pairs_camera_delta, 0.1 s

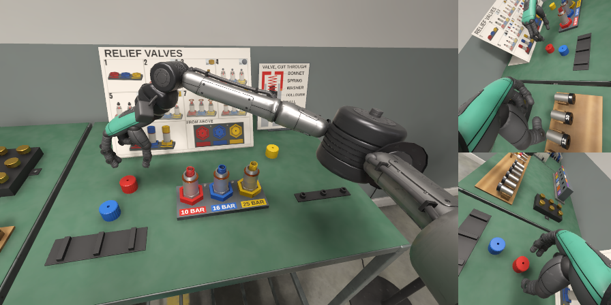R -222 20 495, -7 81 58, -100 -8 -1, 51, tips 15 14 124, 24 80 126, 6 80 125, -10 40 65, -21 39 59. L -518 70 314, -5 78 63, -61 47 -63, 13, tips 17 -27 107, 17 -67 108, 6 -43 74, -10 -41 66, -22 -40 59. Base. Head -22 31. Camera 433, 6 -78 -63

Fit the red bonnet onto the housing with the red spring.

R: position x=-19 y=+18 z=+15 rotation rx=+3.0 ry=-5.9 rz=-5.1 grip=+3 thumb thumb_x=+0 thumb_y=-2 thumb_z=+0 index index_x=+0 index_y=+1 index_z=+0 middle middle_x=+0 middle_y=+1 middle_z=+0 ring ring_x=+0 ring_y=+0 ring_z=+1 little little_x=+0 little_y=+0 little_z=+1 | L: position x=+0 y=+0 z=+0 index index_x=+0 index_y=+0 index_z=+0 middle middle_x=+0 middle_y=+0 middle_z=-1 ring ring_x=+0 ring_y=+0 ring_z=+0 little little_x=+0 little_y=+0 little_z=+0 | base forward=+0 left=+0 turn_left=+0.0 | head pan=+0.1 tilt=+0.0
